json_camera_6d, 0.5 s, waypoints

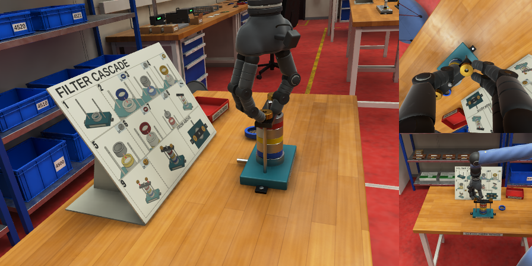R 131 -50 674, 9 90 42, -92 24 -31, 25, tips 0 -24 177, 15 23 178, -15 24 178. Base. Camera 1254, -9 -91 -41
{"arm": {"position": [0.131, -0.050, 0.674], "rotation": [0.376, 0.357, -0.855, -0.922, 0.236, -0.307], "gripper": 0.025, "thumb": [0.000, -0.024, 0.177], "index": [0.015, 0.023, 0.178], "middle": [-0.015, 0.024, 0.178]}, "base": [0.000, 0.000, 0.000]}

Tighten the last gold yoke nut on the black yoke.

{"arm": {"position": [0.130, -0.053, 0.675], "rotation": [0.977, 0.003, -0.214, -0.195, 0.424, -0.884], "gripper": 0.032, "thumb": [0.000, -0.028, 0.177], "index": [0.015, 0.026, 0.178], "middle": [-0.015, 0.027, 0.178]}, "base": [0.000, 0.000, 0.000]}
